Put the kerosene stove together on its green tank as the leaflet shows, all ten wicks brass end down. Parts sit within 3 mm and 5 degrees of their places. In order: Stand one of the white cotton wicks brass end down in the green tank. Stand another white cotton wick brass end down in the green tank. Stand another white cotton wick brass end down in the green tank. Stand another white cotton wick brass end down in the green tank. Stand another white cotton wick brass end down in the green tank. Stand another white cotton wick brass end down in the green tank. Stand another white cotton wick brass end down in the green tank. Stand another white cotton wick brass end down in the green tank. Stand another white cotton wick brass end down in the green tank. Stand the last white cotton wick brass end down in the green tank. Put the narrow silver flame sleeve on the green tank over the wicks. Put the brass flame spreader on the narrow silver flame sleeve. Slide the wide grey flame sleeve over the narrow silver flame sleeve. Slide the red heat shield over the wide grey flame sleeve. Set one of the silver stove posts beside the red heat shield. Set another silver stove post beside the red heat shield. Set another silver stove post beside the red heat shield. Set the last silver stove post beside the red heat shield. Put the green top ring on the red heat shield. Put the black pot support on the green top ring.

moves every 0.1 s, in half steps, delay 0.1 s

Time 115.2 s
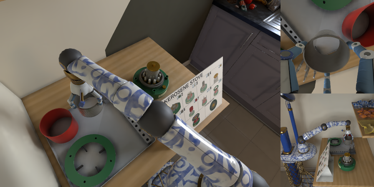C557 R449648337496600503405495531111t500435647i555531646m445531647e518593288

R543400509
R559410510
R574424513
R589444516e552414472
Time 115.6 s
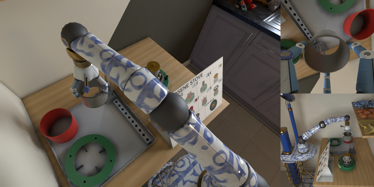C557 R461629340495600503405495531111t500435647i555531646m445531647e526579287

R599462522
R602476526
R604484532
R601486540
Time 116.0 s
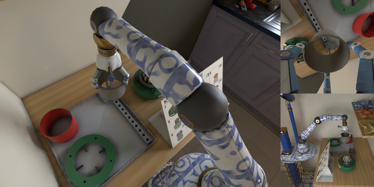C557 R483624346495600503405494531111t500435647i555531646m445531647e539564282

R597484548
R591486558i473486499m526484499
R586486564
R580486572
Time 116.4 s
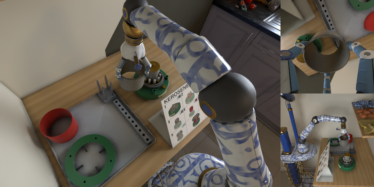C557 R502621358495600503405495531111t500435647i554531647m445530647e547561287

R576486580
R570490585
R567494585
R564502582
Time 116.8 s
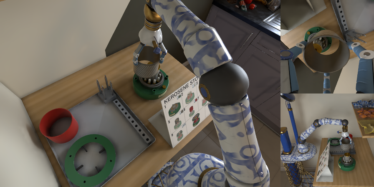C557 R518618376496600503405495531111t500435647i554531647m445530647e551569301

R560512573
R538524549501500502500
R517530522
R505520506
